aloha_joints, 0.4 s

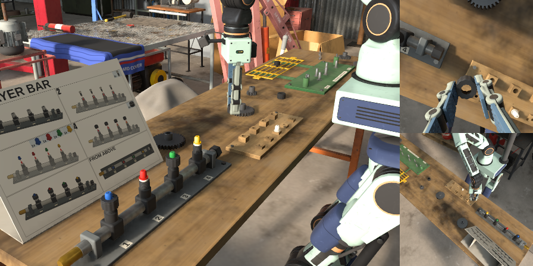R joints 33 44 71 128 -57 52 -144, 363 155 150, 0 0 -100, 64 -77 0, 30. Torso joints 380. Base. Camera -115 1066 528, 49 -77 -41, -84 -54 1
[0.571, 0.773, 1.234, 2.238, -1.000, 0.899, -2.515, 0.22, 0.380, 0.000, 0.000, 0.000]

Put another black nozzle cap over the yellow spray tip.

[0.290, 0.896, 1.224, 2.065, -1.041, 1.008, -2.636, 0.00, 0.380, 0.000, 0.000, 0.000]
